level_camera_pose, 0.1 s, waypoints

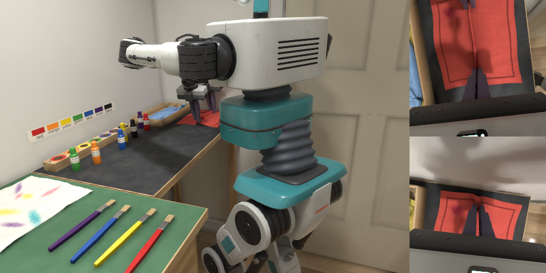R 21 380 1424, 10 97 23, 92 0 -39, 7. L -52 380 1261, 11 96 25, 92 0 -40, 3. Base. Camera 397, -2 34 94, 100 5 0
R505595606510597523592500461007 L487595565511596525592500460003 B500500500

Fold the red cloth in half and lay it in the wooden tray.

R505584606511596524592500460007 L486584565511596525592500460004
